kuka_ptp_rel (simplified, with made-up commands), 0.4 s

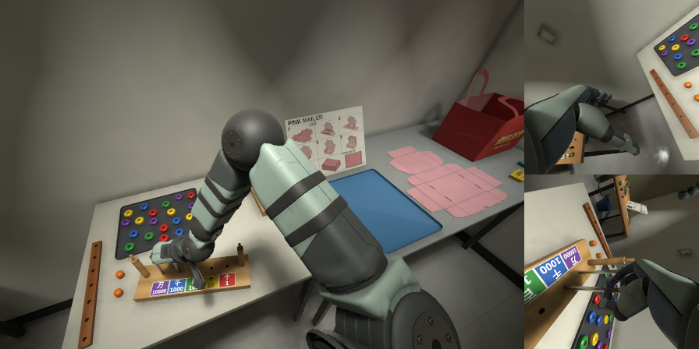R joints 123 1 22 113 -3 34 -66, 518 -31 119, 44 -15 -89, 49 87 10, 0, tips 14 29 91, 16 46 92, 6 37 54, -9 36 48. L joints 156 30 17 108 35 -7 -19, 541 289 308, 0 1 -100, -99 -13 0, 81, tips 13 10 103, 18 -89 104, 3 -89 105, -11 -90 102. Torso joints 730. Base. Head -38 42. Camera 121 -51 710, 58 -46 -67, -62 -78 0

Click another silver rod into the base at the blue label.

R: PTP_REL {A1 6.41, A2 3.77, A3 -0.75, A4 2.76, A5 -0.12, A6 -4.45, A7 -0.57}
R: GRIP(1.6)
R: SET_thumb({thumb_x -1.0, thumb_y -4.1, thumb_z 0.8})
R: SET_index({index_x -0.4, index_y 5.6, index_z 2.0})
R: SET_middle({middle_x 0.0, middle_y 0.0, middle_z -1.4})
R: SET_ring({ring_x 0.0, ring_y 0.2, ring_z -1.3})
L: PTP_REL {A1 -0.14, A2 -0.11, A3 0.06, A4 -0.12, A5 -0.01, A6 -0.03, A7 0.05}
